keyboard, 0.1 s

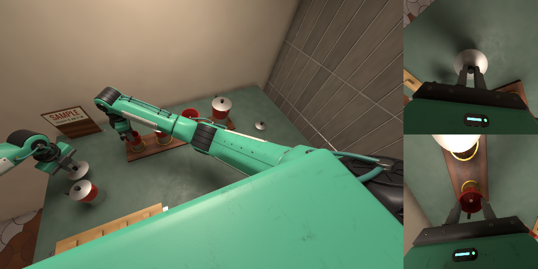R -326 589 410, -1 100 -1, 36 -1 -93, 48. L -538 623 257, 1 100 0, 34 -1 94, 16. Base. Camera 717, 0 82 57, 100 0 0

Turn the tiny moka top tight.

R> r1 q10 L> x9
